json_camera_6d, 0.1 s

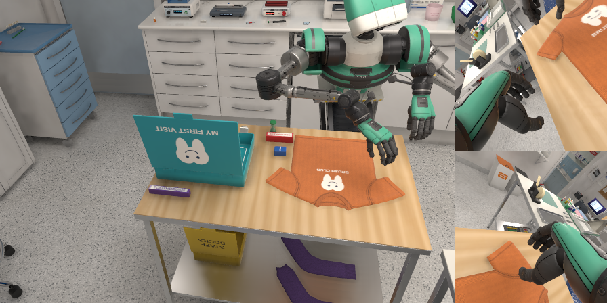R 508 16 1253, 19 86 48, 64 27 -72, 47, tips 15 15 125, 21 78 126, 4 77 125, -12 77 122, -28 79 110. L 674 -72 1385, 6 78 62, 16 -62 77, 48, tips 15 -14 125, 21 -78 125, 4 -76 125, -12 -77 122, -27 -79 109. Base. Camera 1739, -6 -79 -62
{"right": {"position": [0.508, 0.016, 1.253], "rotation": [0.744, -0.444, 0.499, 0.641, 0.266, -0.720], "gripper": 0.047, "thumb": [0.015, 0.015, 0.125], "index": [0.021, 0.078, 0.126], "middle": [0.004, 0.077, 0.125], "ring": [-0.012, 0.077, 0.122], "little": [-0.028, 0.079, 0.110]}, "left": {"position": [0.674, -0.072, 1.385], "rotation": [-0.985, -0.053, 0.165, 0.162, -0.620, 0.768], "gripper": 0.048, "thumb": [0.015, -0.014, 0.125], "index": [0.021, -0.078, 0.125], "middle": [0.004, -0.076, 0.125], "ring": [-0.012, -0.077, 0.122], "little": [-0.027, -0.079, 0.109]}, "base": [0.000, 0.000, 0.000]}

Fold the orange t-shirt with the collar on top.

{"right": {"position": [0.517, 0.032, 1.251], "rotation": [0.638, -0.499, 0.586, 0.748, 0.223, -0.625], "gripper": 0.039, "thumb": [0.015, 0.023, 0.124], "index": [0.021, 0.073, 0.125], "middle": [0.004, 0.074, 0.125], "ring": [-0.012, 0.075, 0.122], "little": [-0.028, 0.077, 0.109]}, "left": {"position": [0.651, -0.065, 1.396], "rotation": [-0.982, -0.065, 0.176, 0.178, -0.619, 0.765], "gripper": 0.044, "thumb": [0.015, -0.017, 0.125], "index": [0.021, -0.075, 0.125], "middle": [0.004, -0.076, 0.125], "ring": [-0.012, -0.075, 0.122], "little": [-0.027, -0.078, 0.109]}, "base": [0.000, 0.000, 0.000]}
